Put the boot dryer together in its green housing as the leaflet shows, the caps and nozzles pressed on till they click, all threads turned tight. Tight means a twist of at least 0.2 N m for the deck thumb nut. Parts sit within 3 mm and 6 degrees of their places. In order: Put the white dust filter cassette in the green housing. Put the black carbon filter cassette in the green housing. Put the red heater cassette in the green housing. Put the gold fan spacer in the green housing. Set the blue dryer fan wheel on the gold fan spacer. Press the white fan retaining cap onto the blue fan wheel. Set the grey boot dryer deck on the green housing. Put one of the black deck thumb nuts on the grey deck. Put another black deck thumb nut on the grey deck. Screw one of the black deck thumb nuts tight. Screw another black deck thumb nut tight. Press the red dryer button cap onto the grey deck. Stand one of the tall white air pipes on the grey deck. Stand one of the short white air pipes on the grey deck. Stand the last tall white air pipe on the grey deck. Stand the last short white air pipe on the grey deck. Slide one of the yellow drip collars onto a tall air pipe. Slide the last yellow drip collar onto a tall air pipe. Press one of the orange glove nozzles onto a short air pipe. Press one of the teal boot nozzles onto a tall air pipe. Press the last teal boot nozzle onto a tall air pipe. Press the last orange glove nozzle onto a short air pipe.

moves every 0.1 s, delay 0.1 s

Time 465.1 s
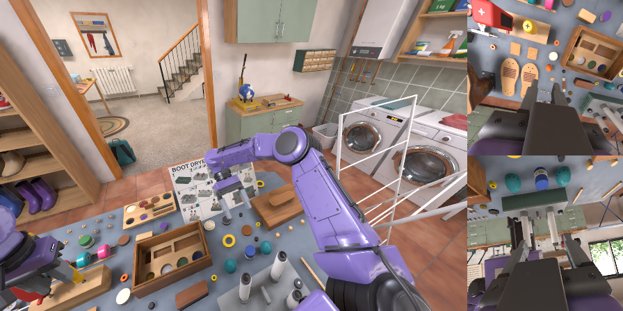C536 R506631337542556429586500550072e538556330 L399616282500600501587500550030e420513216

B533499479
B516500489
L502498494
hold
R500498496
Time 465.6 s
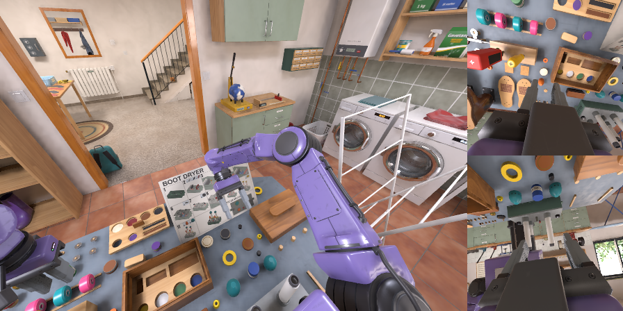C536 R506631337542556428586500550072e538556330 L399616282500600500587500550030e420513216

hold
hold
hold
hold
L500499498
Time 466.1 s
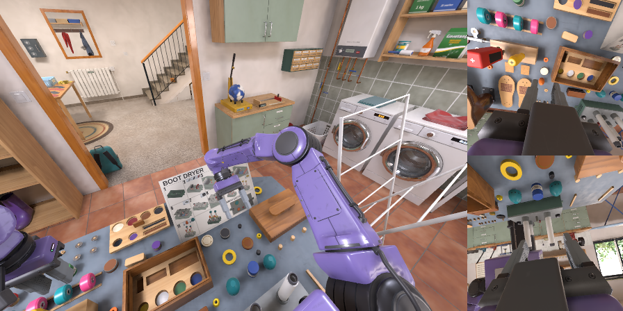C537 R506631336542556428586500550072e538556330 L399617282500600500587500550030e420513215

hold
hold
hold
R496508492500505500500
R492517482500511500500
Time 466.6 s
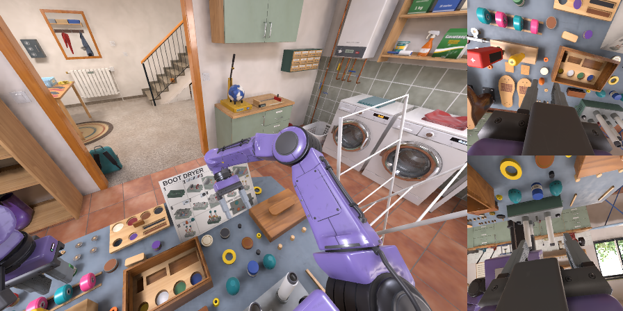C536 R506631337542556428586500550072e538556330 L399616282500600501587500550030e420513216

R487531472500519500500
R484544469500524500500
R484554472500528500500
R485560476500529501500e517531510
R487563482500530501500
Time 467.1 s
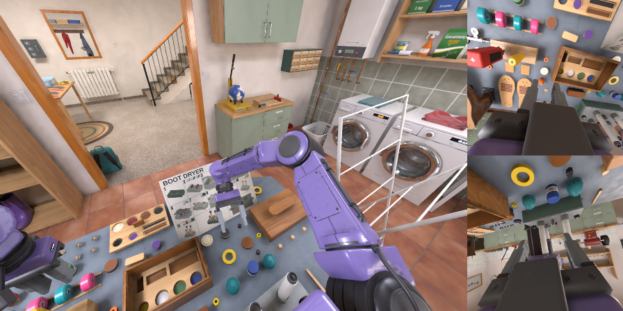C536 R501644327523556420596499527072e542561333 L399616282500600501587500550030e420513216

R489564487501529501500
R491560492501528500500
R493555496501525500500
R495543498501520500500
R497532500501515500500
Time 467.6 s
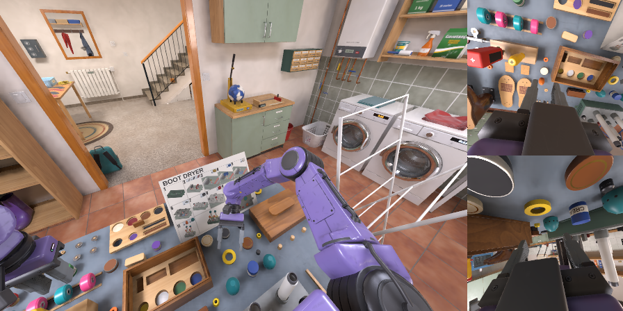C536 R496669321490555417599499488072e547575336 L399616282500600501587500550030e420513216

R498518500
hold
hold
R500500500
hold
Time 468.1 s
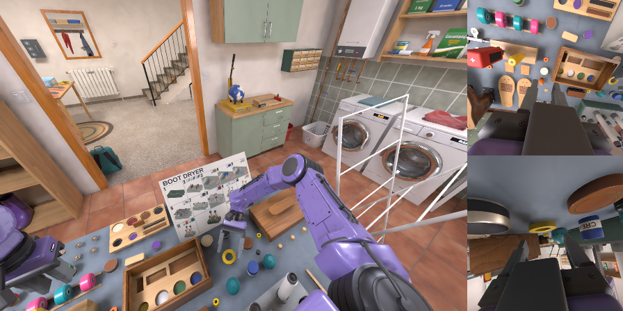C536 R496678321479556420597500475072e549580336 L399616282500600501587500550030e420513216

hold
R500507500
R500514500
R499518499
R499516500
hold
